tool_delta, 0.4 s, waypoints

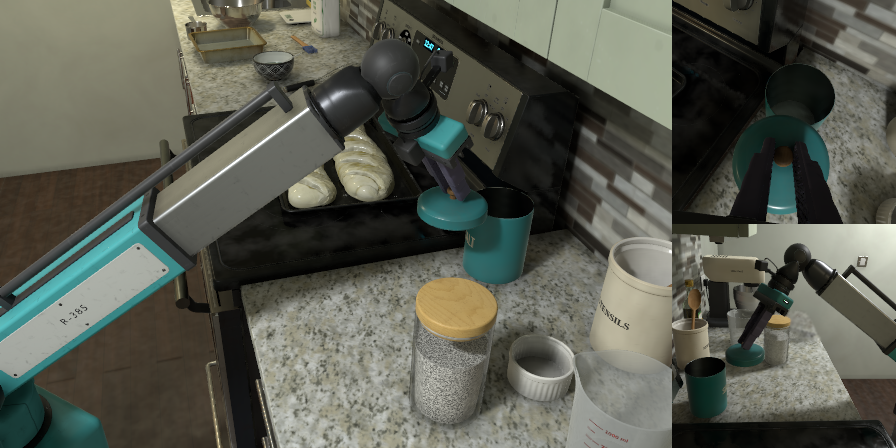R 180 489 868, 43 83 35, 63 0 -78, 20. Camera 685, -1 54 84, 100 1 0

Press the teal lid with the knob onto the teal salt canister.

R569514543497500504480
